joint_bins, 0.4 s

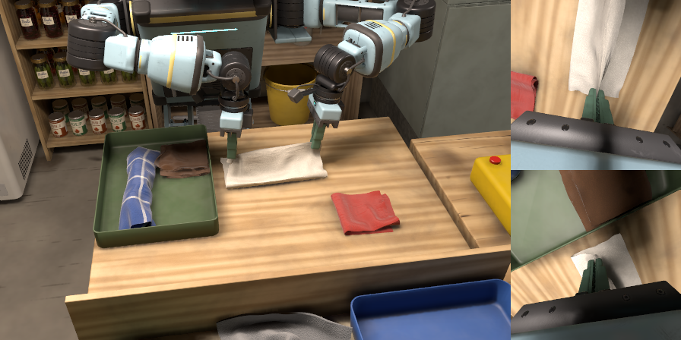R joints 134 4 -104 94 99 -81 10, 459 36 66, 8 -8 -99, -97 21 -10, 2. L joints 128 61 -98 121 95 -77 151, 449 241 65, 6 -17 -98, -100 -3 -6, 3. Torso joints 370. Base. Camera 1494 -39 832, -78 10 -62, 14 99 -1

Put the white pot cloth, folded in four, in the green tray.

125 128 122 147 116 137 164 3 122 137 123 148 111 137 140 0 128 128 128 128
